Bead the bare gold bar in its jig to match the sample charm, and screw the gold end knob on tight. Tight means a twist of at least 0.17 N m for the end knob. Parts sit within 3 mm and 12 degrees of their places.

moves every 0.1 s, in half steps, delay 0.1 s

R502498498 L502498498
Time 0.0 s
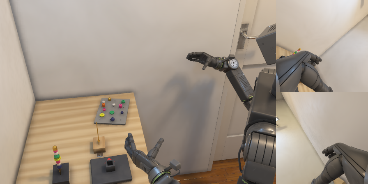C535 R565670550427497432439460568081t513490603i518589604m503590605r489590602l476588586e645726515 L499659406514492599599506486081t513510603i518411604m503411605r489410602l476412586e564722354

R502496498
R502490498e500492500 L502492498e500492500
R502482500e500484500 L502482500e500484500
R502472500e500472500 L502472500e500472500
R502462500e500462500 L502462500e500462500
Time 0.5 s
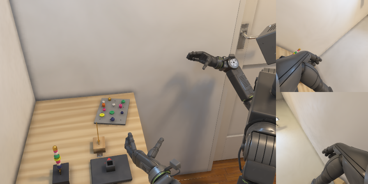C535 R565669550427497432439460568081t513490603i518589604m503590605r489590602l476588586e645725515 L499658406514492599599506486081t513510603i518411604m503411605r489410602l476412586e564722354

R502452498e500452500 L502452498e500452500
R502442498e500446502 L502442498e498444500
R502432498e499440504 L502432498e494438497
R502430498e499438506 L502428498e492436497
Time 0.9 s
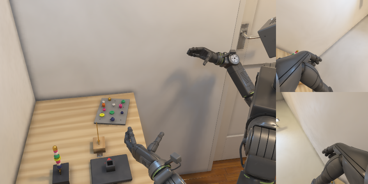C535 R565662550427497432439460568081t513490603i518589604m503590605r489590602l476588586e645719515 L499651406514492599599506486081t513510603i518411604m503411605r489410602l476412586e563715354

R502430498e501438506 L502430498e494436497
R502436498e502440502 L502436498e496438497
R502438498e500440502 L502438498e498440500
R502440498e500440500 L502440498e500440500
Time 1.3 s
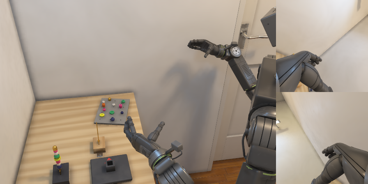C535 R565652550427497432439460568081t513490603i518589604m503590605r489590602l476588586e645709516 L499641406514492599599506486081t513510603i518411604m503411605r489410602l476412586e562706354

R502442500e498440498 L502442500e502442502
R502440500e500440500 L502440500e502440500
R502438500e500440500 L502438500e500440500
R502438498e500440500 L502438498e500440500
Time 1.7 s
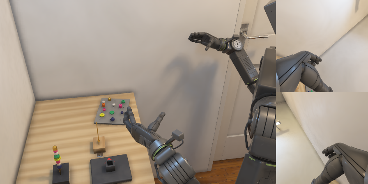C535 R565643550427497432439460568081t513490603i518589604m503590605r489590602l476588586e645700516 L499632406514492599599506486081t513510603i518411604m503411605r489410602l476412586e562697354

R502440498e500440498 L502440498e502442500
R502438498e500440500 L502440498e502440500
R502440498e500440498 L502440498e502440500
R502438498e500440500 L502438498e500440500
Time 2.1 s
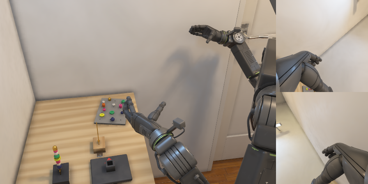C535 R565634550427497432439460568081t513490603i518589604m503590605r489590602l476588586e645691516 L499623406514492599599506486081t513510603i518411604m503411605r489410602l476412586e562687354

R502440498e500440500 L502438498e500440500
R502440498e500440500 L502440498e500442500
R502438498e500440500 L502438498e500440500
R502440498e500440500 L502440498e502442500
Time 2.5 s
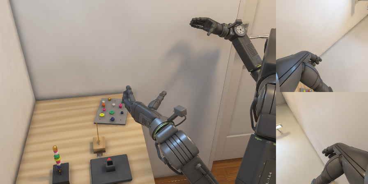C535 R565625550427497432439460568081t513490603i518589604m503590605r489590602l476588586e645682516 L499614406514492599599506486081t513510603i518411604m503411605r489410602l476412586e562678354

R502438498e500440500 L502438498e500440500
R502438498e500440500 L502438498e500440500
R502438500e500440502 L502438498e500440500
R502440500e498440500 L502442500e502442502
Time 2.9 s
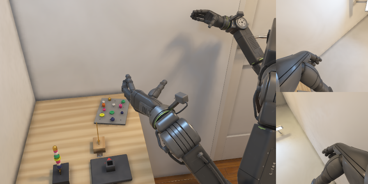C535 R565615550427497432439460568081t513490603i518589604m503590605r489590602l476588586e645673516 L499604406514492599599506486081t513510603i518411604m503411605r489410602l476412586e562669354

R502440500e500440500 L502440500e502440500
R502440498e500440498 L504440501e502440502
R502436498e500440500 L504436499e500438500
R502438498e500440500 L504438499e500440500
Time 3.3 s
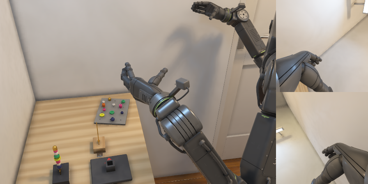C535 R565607550427497432439460568081t513490603i518589604m503590605r489590602l476588586e645664516 L499597406514492599599506486081t513510603i518411604m503411605r489410602l476412586e562660354

R502438498e500440500 L502438498e500440500
R502438498e500440500 L502440498e500440500
R504440499e500440500 L502440498e500440500
R504442499e500442498 L502442498e502442500
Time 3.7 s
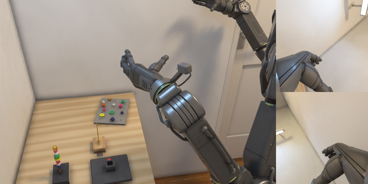C535 R565597550427497432439460568081t513490603i518589604m503590605r489590602l476588586e645655516 L499586406514492599599506486081t513510603i518411604m503411605r489410602l476412586e562651354

R504450499e499444494 L502450498e508446503
R502460498e499452492 L502458498e509454506
R502470498e499464492 L502470498e507466505
Le504478503
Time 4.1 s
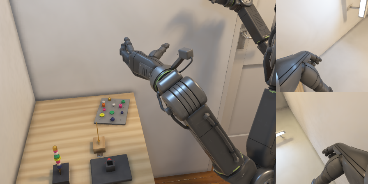C535 R565589550427497432439460568081t513490603i518589604m503590605r489590602l476588586e645646515 L499578406514492599599506486081t513510603i518411604m503411605r489410602l476412586e563643354

hold
hold
hold
R501512482507498497500 L502512500493502503500t500499500i500501500m500501500r500501500l500501500
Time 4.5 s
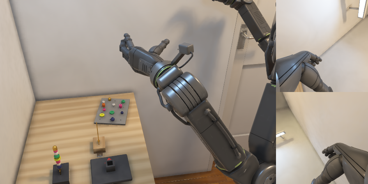C535 R565587550427497432439460568081t513490603i518589604m503590605r489590602l476588586e645644515 L499576406514492599599506486081t513510603i518411604m503411605r489410602l476412586e564640354

R500530464513498492500 L501530504487506508500t500494501i500506501m500507500r500507500l500505503
R498556439522496488500 L499552506476510510500t500488501i500511501m500512500r500512500l500508504
R497574422527496482500 L499568508469514515500t500485501i500514501m500512500r500512500
R497592410534494479500 L496584510463516516500t500488500i500512500m500512500r500512500l501508503e512482465
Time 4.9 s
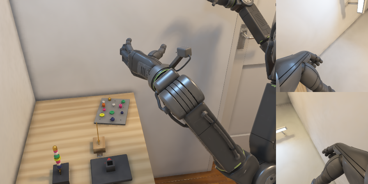C535 R565593545427504432437458565081t513490603i518589604m503590605r489590602l476588586e646644512 L499582407517499598598508483069t513501605i518420606m503420605r489419602l476418589e564640354

R500604403537492476500 L496594512459518517500t500489500i500511500m500512500r500512500l500508502e511478457
R502612401539492474500 L496598513456520519500t500488500i500510500m500512500r500512500l500512501e510472451
R506616402541492474500 L497600516456520519500t500498500i500501500m500502500r500506500e507464444
R508620404541492474500e572482433 L497600516456520521500t501487498i500506499m500502499r500505500l500507500e500466451
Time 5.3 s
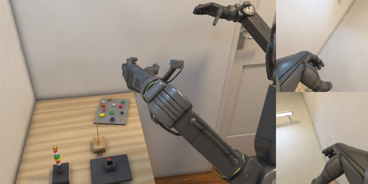C535 R565607533430523432431455556081t513490603i518589604m503590605r489590602l476588586e652646501 L498594409525519595596511473043t513488605i518433606m503433605r490433602l477429592e566638349

R512624407541492474500e581472441 L497602516454518521500t500499500i500503500m500503500r500502500l500502500
R513626409541492474500e592460457 L497602516454518521500t500497500i500505500m500505500r500503500l500503500
R517626412541492474500e581460455 L497602518454518521500m500504500
R518628416541492474500e575456464 L497602518454518519500t501484496i500509498m500503499l500502500
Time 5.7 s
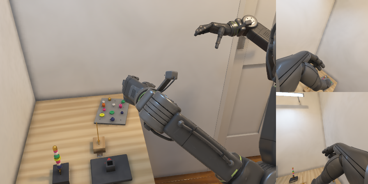C535 R566629517438548438422454542081t513490603i518589604m503590605r489590602l476588586e663643491 L497613411531546583590513459032t513483604i518438605m503437605r490438602l477436591e566633343

R518630418541492474500e566458469 L497602518454520519500t500499500i500501500m500501500
R520632418539492474500e556460469 L497602518454520519500
R521632420539492474500e550462480 L497602520454520521500i500496501
R523628425539492474500e538468478 L497602520454518521500
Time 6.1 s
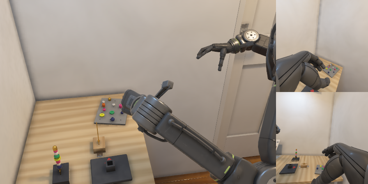C535 R569649504448568448415457530081t513490603i518589604m503590605r489590602l476588586e674637485 L497629414534566567584510447028t513480604i518440605m503439605r490438602l477437591e564631341

R524620431537492476500e527476474 L499602520456518521500
R522606441532494479500e518482479 L499600518456518521500
R518586452525494482500e514488490 L499594518460518520500
R513558470518496489500e510492500 L499582516465514516500
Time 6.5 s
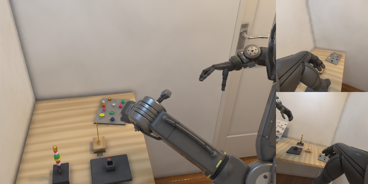C535 R572666495457581459410463520081t513490603i518589604m503590605r489590602l476588586e679633481 L496644416532581549578506438030t513481604i518439606m503439605r490438602l477437591e560630341

Re506496503 L500566514471512513500
L500542510480508509500
hold
hold
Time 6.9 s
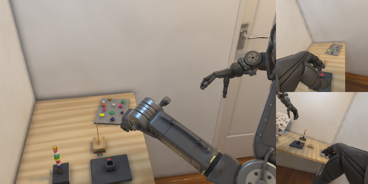C535 R573674492462586465408465516081t513490603i518589604m503590605r489590602l476588586e680631481 L495656417528591531573501432030t513481604i518439606m503439605r490438602l477437591e558630343

hold
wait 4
L504498501
hold
hold
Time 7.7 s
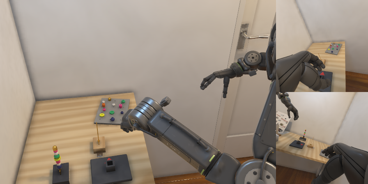C535 R573674492462586465407466516081t513490603i518589604m503590605r489590602l476588586e680631481 L495657417528591530573500431030t513481604i518439606m503439605r490438602l477437591e557630343

hold
hold
B503500496
B511501486
R502500502 B522503470
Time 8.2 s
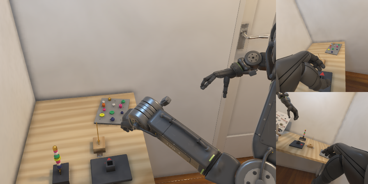C535 R574673492462586466408465517081t513490603i518589604m503590605r489590602l476588586e680632481 L495656418528591530572500431030t513481604i518439606m503439605r490438602l477437591e557630343

B534504454
B544504441
B552504432
B556504426
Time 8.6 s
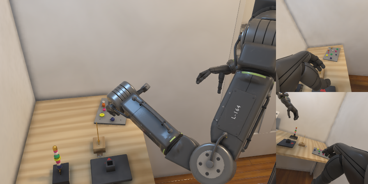C535 R569674503457586471411465529081t513490603i518589604m503590605r489590602l476588586e674632478 L481656441532591526562500422030t513482604i518439606m503439605r490438602l477437591e535630356

B557504424
B555503427
B551503433
B544503443
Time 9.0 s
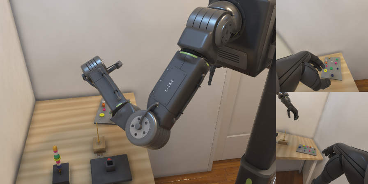C535 R564674522453586481419466547081t513490603i518589604m503590605r489590602l476588586e662631476 L465657480537591518544500410030t513481604i518439606m503439605r490438602l477437591e501630385

B534503455
B521503471
B509502487
hold
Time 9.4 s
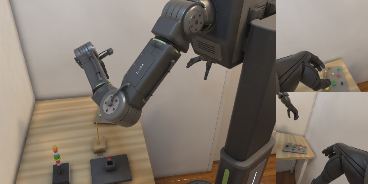C535 R563674533451586486425466556081t513490603i518589604m503590605r489590602l476588586e654631475 L460657502539591514534500406030t513481604i518439606m503439605r490438602l477437591e482630406

R505498495
hold
hold
hold
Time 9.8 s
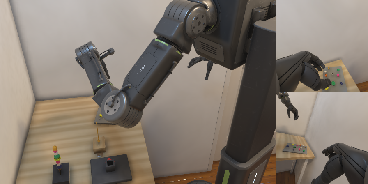C535 R564674532450586486425465556081t513490603i518589604m503590605r489590602l476588586e654631475 L461656501538591514534500406030t513482604i518439606m503439605r490438602l477437591e482630407

L500500502
hold
hold
hold
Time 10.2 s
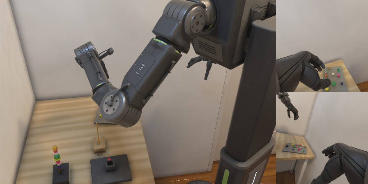C535 R563674533451586486425466556081t513490603i518589604m503590605r489590602l476588586e654631475 L460657502539591514534500406030t513482604i518439606m503439605r490438602l477437591e482630407

hold
hold
Lt500501500i500499500m500501500
Lt500507501i499492501m500508497r500505498l500501500
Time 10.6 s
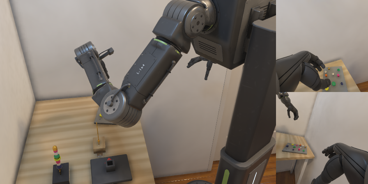C535 R563674533450586486425466556081t513490603i518589604m503590605r489590602l476588586e654631475 L460656502539591514534500406030t513482604i518439606m503439605r490438602l477437591e482630407

Lt499517501i497482501m501518483r501516489l502512497
Lt500524500i496476499m501522467r502525472l505525485
Lt500522498i496481497m501515464r502521461l506528467
Li498490497m500506480r501509468l502516467
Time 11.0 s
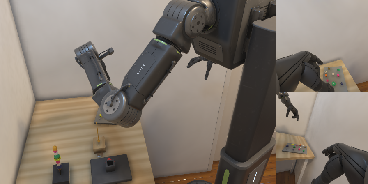C535 R563674532450586486425466556081t513490603i518589604m503590605r489590602l476588586e654631475 L460656502539591514534500406050t512502605i514417606m504461579r491462581l481458581e482630407

Lm501501493r500502483l500504477
Lm501500496l500500492
Lr500500498
L502500500t500494501i500502500l501500498
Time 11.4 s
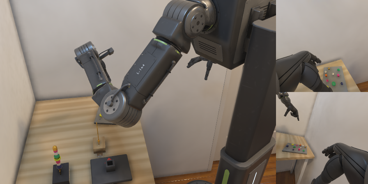C535 R563674532450586486425466556081t513490603i518589604m503590605r489590602l476588586e654631475 L460656502539591514534500406059t513511603i513414605m505464564r491467556l482468553e482630407

L500518500500504500500t500488501i499508500
L500544502500510500500t500485501i500511500l500499498
L497576506500518500500t500487500i500509499
L495604507500524500500t500488500i500510500
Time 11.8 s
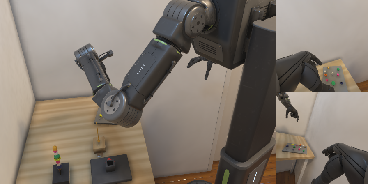C535 R563674532450586486425466556081t513490603i518589604m503590605r489590602l476588586e654631475 L460660502539591513531500405040t513497605i513425605m506464562r491466556l482467550e482630408

L494628509500530502500t500487500i500512500
L492644511500532502500t500496500i500507500
L494652511500534502500t501485498i501514498m500500499r500500498l500500499
L492654511500536502500t500501500i500503500m499500500r500500499l501500500
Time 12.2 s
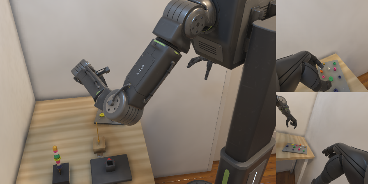C535 R563674532451586486425466556081t513490603i518589604m503590605r489590602l476588586e654631475 L459679503541591507516500401023t513486604i513436605m506464562r491466556l482467550e483634414

L492648511500534502500t500498500i500502500r500500501
L490638512499532504500t500489498i501512498m500500499r501500500l500500499
L490618512499528504500t500501500i499500500m500499500r500500501l500501500
L490596512499522504500t500502501l500500501
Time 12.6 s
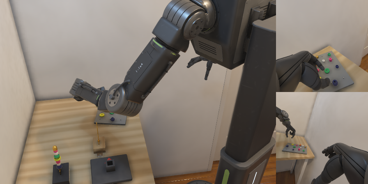C535 R563674533451586486425466556081t513490603i518589604m503590605r489590602l476588586e654631475 L457702505542591500499500400008t513476603i514447604m505464561r492466555l482467549e483638428

L494564509500516502500i499493501m500500501l500500501
hold
hold
hold
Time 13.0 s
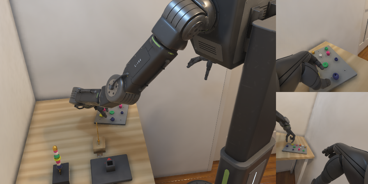C535 R563674533451586486425466556081t513490603i518589604m503590605r489590602l476588586e654631475 L456712506541591496490500400017t513481605i513440605m505463562r492466556l482467550e482637442

L500500498500500502500
hold
L502500498
L513506496
L526516492
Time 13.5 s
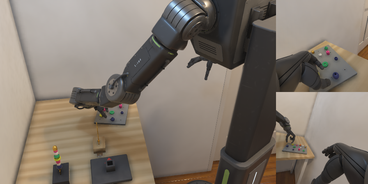C535 R563674533451586486425466556081t513490603i518589604m503590605r489590602l476588586e654631475 L456712506540591496490500401017t513481605i513440605m505464562r492466556l482467550e482637443

L536528490
L540538489
L534538490
L523532494
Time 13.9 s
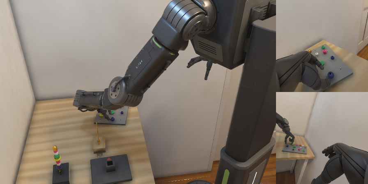C535 R563674533451586486425466556081t513490603i518589604m503590605r489590602l476588586e654631475 L460716505540591496490500401017t513481605i513440605m505464562r492466556l482467550e484639441

L513522496
hold
hold
hold
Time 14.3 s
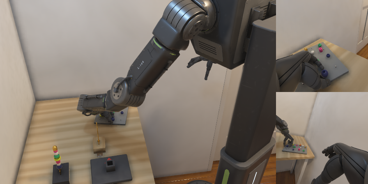C535 R563674533450586486425466556081t513490603i518589604m503590605r489590602l476588586e654631475 L463720504540591496490500400017t513481605i513440605m505464562r492466556l482467550e486640442

L502502498
hold
Lt500496499i500500501
Lt500493499i500504500
Lt500494500i500504500
Lt500501500i500506500
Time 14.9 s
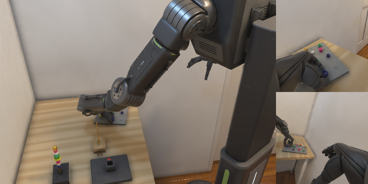C535 R563674533450586486425466556081t513490603i518589604m503590605r489590602l476588586e654631475 L463720504540591496490500400014t513478604i513441606m505464562r492466556l482467550e486640442

hold
Li500506500
Li500508499
Li501509499
hold
Li501507500
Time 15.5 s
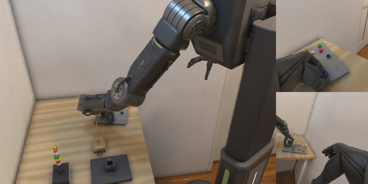C535 R563674533450586486425466556081t513490603i518589604m503590605r489590602l476588586e654631475 L463720505540591496490501400011t513479604i513447606m505464562r492466556l482467550e486640442

Li500506500
Lt500499500
Lt501494499i501506497m500500499r500500499l500500499
Lt501490498i502509496m500500497r500500497l501500498
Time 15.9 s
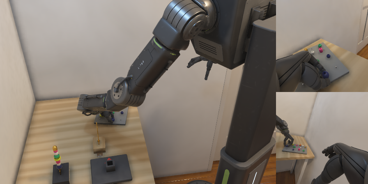C535 R563674533450586486425466556081t513490603i518589604m503590605r489590602l476588586e654631475 L463720505540591496490500400010t513480605i513451607m505464562r492466556l482467550e486640442

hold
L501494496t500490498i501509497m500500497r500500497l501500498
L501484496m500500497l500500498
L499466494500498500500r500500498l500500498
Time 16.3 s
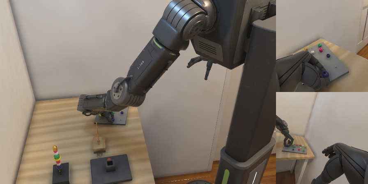C535 R563674533450586486425466556081t513490603i518589604m503590605r489590602l476588586e654631475 L463720504540591496490500400008t513479604i514452606m505464559r492466553l483467548e486640442

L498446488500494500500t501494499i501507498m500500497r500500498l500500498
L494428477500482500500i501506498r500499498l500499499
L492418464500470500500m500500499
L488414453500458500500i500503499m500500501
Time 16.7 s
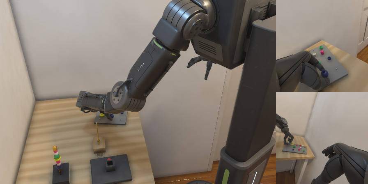C535 R563674533450586486425466556081t513490603i518589604m503590605r489590602l476588586e654631475 L462713503540592497493500400004t513476604i514456605m505463556r492466551l482467546e486640434

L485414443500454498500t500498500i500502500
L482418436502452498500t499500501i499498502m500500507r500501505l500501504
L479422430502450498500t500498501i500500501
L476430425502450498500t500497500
